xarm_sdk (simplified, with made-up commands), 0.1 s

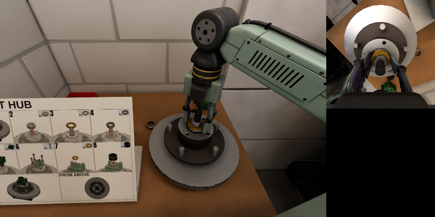R 568 -73 172, 0 0 -100, 47 88 0, 50. Base. Camera 240 6 488, 76 5 -64, 7 -100 0
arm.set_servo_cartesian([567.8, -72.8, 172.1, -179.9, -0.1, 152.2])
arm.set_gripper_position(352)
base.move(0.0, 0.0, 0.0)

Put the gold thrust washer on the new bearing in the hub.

arm.set_servo_cartesian([568.0, -72.9, 171.3, -179.9, -0.1, 152.2])
arm.set_gripper_position(438)
base.move(0.1, 0.1, 0.0)
